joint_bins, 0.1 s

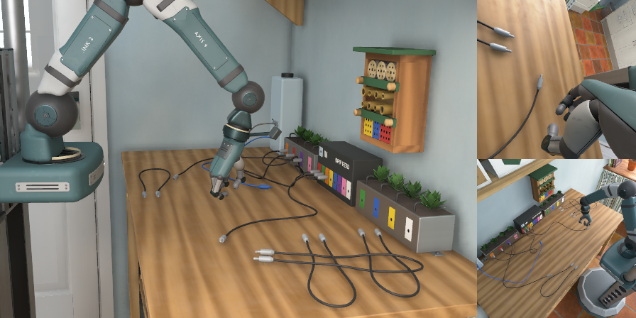R joints 1 27 113 58 137, 468 8 95, 18 41 -89, -74 -54 -40, 10, tips 17 29 106, 18 65 107, 6 44 74. Torso joints 649. Base. Camera 372 -1303 479, 8 97 -22, 100 -8 2

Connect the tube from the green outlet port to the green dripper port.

130 136 121 139 148 26 128 128 128 128 128 128 128 128 128 128 128 128 128
